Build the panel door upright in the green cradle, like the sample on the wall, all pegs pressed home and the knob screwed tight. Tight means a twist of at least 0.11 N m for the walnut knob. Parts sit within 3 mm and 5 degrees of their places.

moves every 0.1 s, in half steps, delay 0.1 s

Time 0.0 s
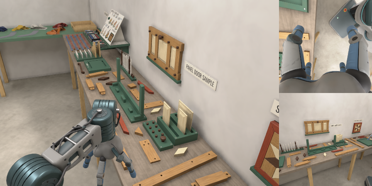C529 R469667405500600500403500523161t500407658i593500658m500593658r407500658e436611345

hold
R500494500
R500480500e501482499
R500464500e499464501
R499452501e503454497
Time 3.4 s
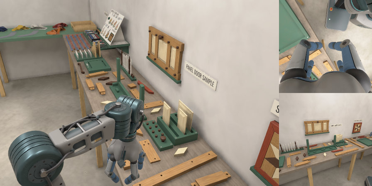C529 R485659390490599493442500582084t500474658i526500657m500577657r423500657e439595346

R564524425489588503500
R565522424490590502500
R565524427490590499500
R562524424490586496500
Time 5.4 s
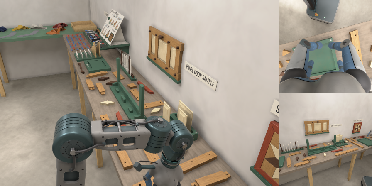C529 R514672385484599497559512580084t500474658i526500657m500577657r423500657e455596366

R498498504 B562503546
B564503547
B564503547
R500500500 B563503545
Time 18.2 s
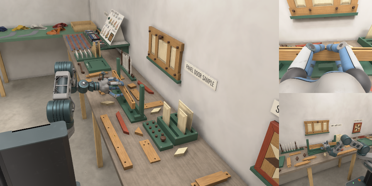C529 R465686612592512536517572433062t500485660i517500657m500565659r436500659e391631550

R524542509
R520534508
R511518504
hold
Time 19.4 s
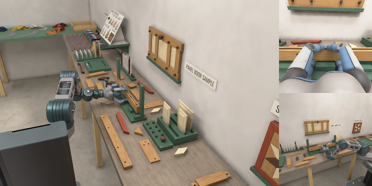C529 R471699615593507537522569431062t500485660i517500657m500565659r436500659e394647556

R500510502
R498506502
R498504502
R500506500502500502500
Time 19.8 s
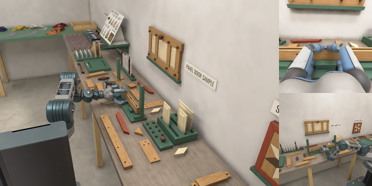C529 R471701615593507537522569431062t500485660i517500657m500565659r436500659e394649557

R500510498
R500512498
R500506498502500500500
hold
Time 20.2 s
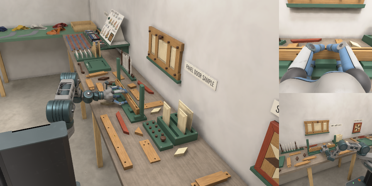C529 R471703615593508537521570432062t500485660i517500657m500565659r436500659e394650557

hold
R500504500497500507500
R496504501495500513500
R496504499491500518500
R494502499491500518500
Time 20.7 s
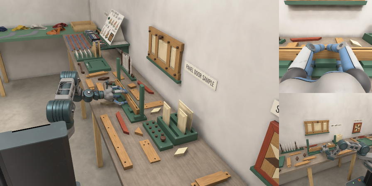C529 R471703615592513537518570431062t500485660i517500657m500565659r436500659e395647556

R493504497492500520500
R493508497490500520500
R493510497488500521500
R493512497488500521500
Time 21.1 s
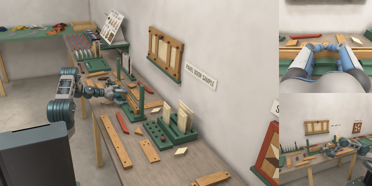C529 R471703615590523537512569429063t500484660i516500657m500566659r434500659e396640554

R489508498491502518500
R489498496494502511500t500517491i491501495m500484499r517499499
R478490492497500505500i494501497m501484499r516498499
R465480487498500500500t499516491i494502497m501484499r515498499
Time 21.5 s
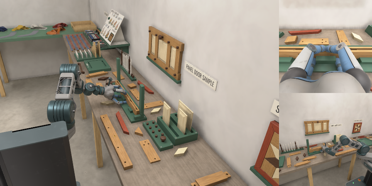C529 R470704615587533536505567426054t500489658i511500655m500562659r438500659e398634552

R452472483501500494500t500515492i492500496m500484499r512499499
R458474484504500491500t500514492r512499499
R478486490
R495494495500502498500
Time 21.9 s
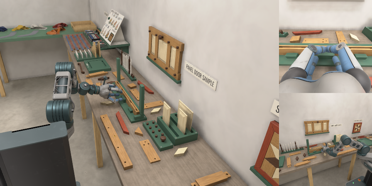C529 R462699612588529537509567427035t500493657i511500655m500547658r451500658e391631551

hold
R502502500
hold
hold
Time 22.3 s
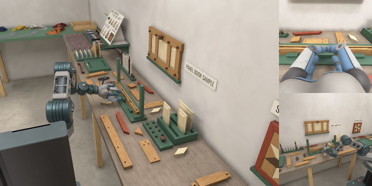C529 R461699611589528536508567426033t500493657i511500655m500545658r453500658e390631551

R503496485504510509500t500485500i523500503m500489499r513500499
R505494466510524518500t500466501i535500503m500501499r501500499e509478484
R512490447514536530500t500460502i540500503m500508499r494500499
R521490431518548539500t500468501
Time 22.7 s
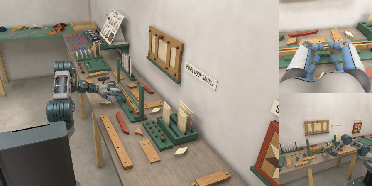C529 R462698606590535527494571430050t500472658i533500658m500541658r458500658e391629549

R530490414524560548500t500483500m500508500
R536492403527568554500t500493499
R538492396525572554500t500498499i501500500
R540490392521576555500r499500500
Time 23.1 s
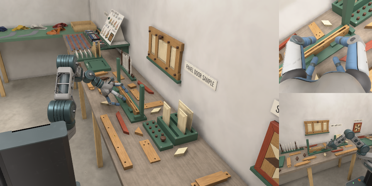C529 R469697586578563498442570458084t500448658i552500658m500551657r449500657e400617541

R539486388517576556500
R540484384515574554500
R537484391512564551500
R532484404507554544500
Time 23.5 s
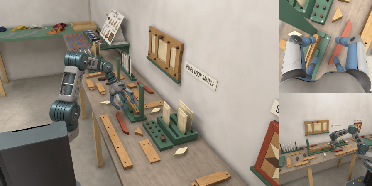C529 R475695562540588475410542507084t500448657i552500658m500551658r449500657e416608528

R524486426503540534500
R516490450503526524500
R509494472503514514500
R504498489
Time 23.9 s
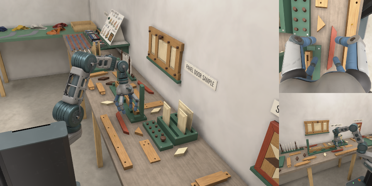C529 R479693548513595472408522532084t500448657i552500658m500551658r449500657e428606519

hold
hold
hold
B495500501
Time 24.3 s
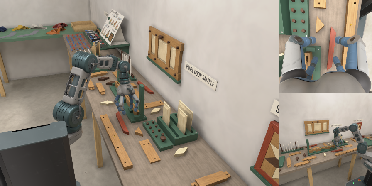C529 R479692547511595472408520533084t500448657i552500658m500551658r449500657e429605518

B486500505
B475500513
R501498496500500500500 B466499522
R498498500 B457498529
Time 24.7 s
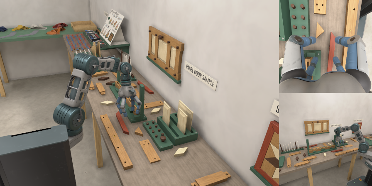C529 R482693540511595472408520533084t500448657i552500658m500551658r449500657e432606512

B450498531
R500500498 B444497531
B440497532
B436496532
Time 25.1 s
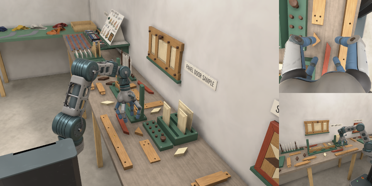C529 R482693525513595472405521525084t500448657i552500658m500551658r449500657e434606495

B434496531
B434496529
B436496526
B439497523
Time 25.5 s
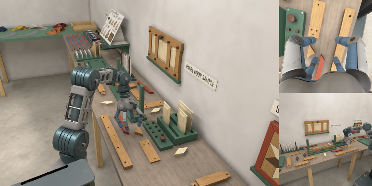C529 R485692506516595474403521516084t500448657i552500658m500551658r449500657e440606471

B444497520
B450497518
R500500502 B458498515
B466498509
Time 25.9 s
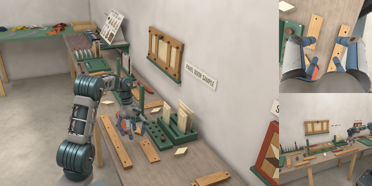C529 R489692491518595475402520509084t500448657i552500658m500551658r449500657e447606451

B475498507
B485498504
hold
hold
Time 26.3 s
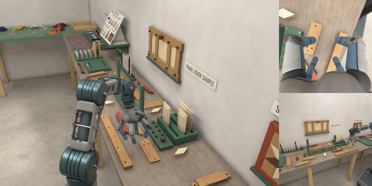C529 R493692484518595476402520507084t500448657i552500658m500551658r449500657e452606442

hold
hold
hold
hold
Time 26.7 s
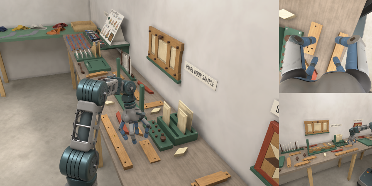C529 R493692484518595476402521507084t500448657i552500658m500551658r449500657e452606442

hold
hold
hold
R502500498 B500500500
